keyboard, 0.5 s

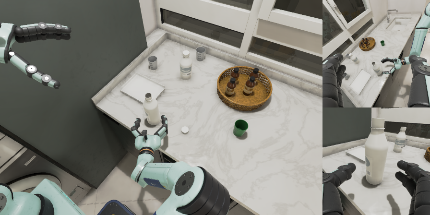R -129 818 492, 2 26 97, 100 0 -3, 100, tips 0 -62 177, 15 60 178, -15 60 178. L -341 365 460, 84 53 11, 0 21 -98, 152, tips 0 92 177, 15 -91 178, -15 -91 178. Camera 934, -8 82 57, 100 10 0

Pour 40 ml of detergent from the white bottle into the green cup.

R> d1 f13 w52 x15 thumb 0 5 0 index 0 -8 0 middle 0 -8 0
